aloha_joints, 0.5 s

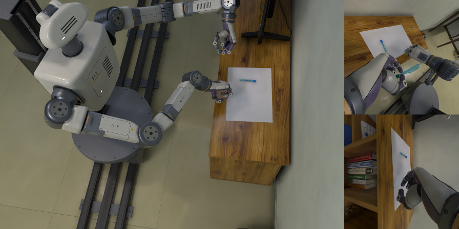R joints 60 -9 -87 69 13 -66 22, 581 187 472, 47 -32 -82, 56 83 0, 1, tips 17 35 106, 18 59 108, 7 44 74, -10 41 66, -21 40 59. L joints 29 49 -4 77 96 -102 25, 492 355 600, -50 -75 -43, -81 24 53, 0, tips 18 -35 106, 19 -55 108, 6 -45 62, -10 -43 56, -22 -42 51. Torso joints 332. Base. Camera 757 -555 1856, -25 39 -89, 93 34 -12
[0.501, 0.855, -0.065, 1.350, 1.683, -1.777, 0.444, 0.00, 0.018, -0.035, 0.106, 0.019, -0.055, 0.108, 0.006, -0.045, 0.062, -0.010, -0.043, 0.056, -0.022, -0.042, 0.051, 1.048, -0.156, -1.514, 1.212, 0.235, -1.143, 0.391, 0.01, 0.017, 0.035, 0.106, 0.018, 0.059, 0.108, 0.007, 0.044, 0.074, -0.010, 0.041, 0.066, -0.021, 0.040, 0.059, 0.332, 0.000, 0.000, 0.000]

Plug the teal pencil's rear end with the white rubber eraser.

[0.501, 0.855, -0.066, 1.351, 1.683, -1.777, 0.445, 0.00, 0.018, -0.041, 0.104, 0.020, -0.049, 0.104, 0.006, -0.045, 0.062, -0.011, -0.043, 0.055, -0.021, -0.041, 0.052, 1.013, -0.162, -1.531, 1.167, 0.201, -1.099, 0.407, 0.01, 0.017, 0.035, 0.106, 0.018, 0.059, 0.108, 0.007, 0.044, 0.074, -0.010, 0.041, 0.066, -0.021, 0.039, 0.059, 0.332, 0.000, 0.000, 0.000]
